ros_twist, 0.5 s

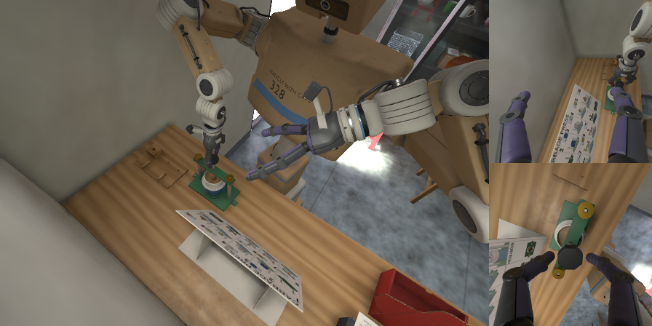R 333 -113 228, 0 0 -100, -87 -50 0, 50, tips 0 -33 146, 0 33 146. L 407 130 559, 54 -61 -58, -83 -49 -26, 126, tips 0 75 146, 0 -74 147. Base. Camera 648 287 902, -46 -37 -81, -71 69 9

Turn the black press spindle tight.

right_twist: {linear: {x: 0.002, y: 0.001, z: 0.001}, angular: {x: 0.01, y: -0.01, z: 0.21}}
right_gripper: {position: 0.022}
right_thumb: {thumb_x: 0.000, thumb_y: 0.035, thumb_z: -0.007}
right_index: {index_x: 0.000, index_y: -0.045, index_z: -0.011}
left_twist: {linear: {x: 0.000, y: 0.000, z: 0.000}, angular: {x: 0.00, y: 0.00, z: 0.00}}
left_gripper: {position: 0.126}
left_thumb: {thumb_x: 0.000, thumb_y: 0.000, thumb_z: 0.000}
left_index: {index_x: 0.000, index_y: 0.000, index_z: 0.000}
cmd_vel: {linear: {x: 0.000, y: 0.000}, angular: {z: 0.000}}
